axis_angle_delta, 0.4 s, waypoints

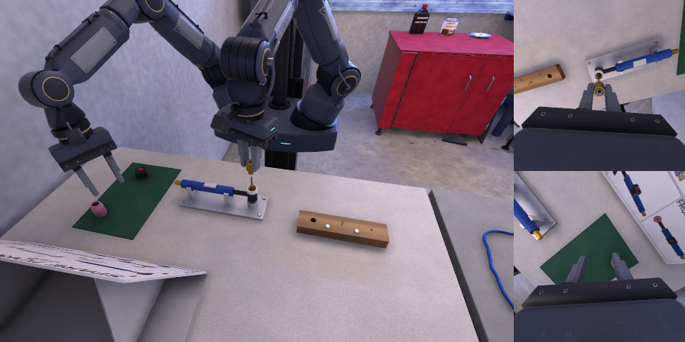R 597 -302 103, 8 21 -97, 85 -52 -4, 48. L 505 23 150, 0 0 -100, -37 -93 0, 20. Base. Camera 944 154 519, -73 -19 -65, -24 97 -2

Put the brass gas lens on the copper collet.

right position: 1.8 -4.7 -2.8; rotation: -0.87 0.41 -0.25 12.8
left position: 0.0 0.0 0.0; rotation: -0.22 0.04 -0.97 0.1; gripper: 0.0
base: 0.0 0.0 0.0
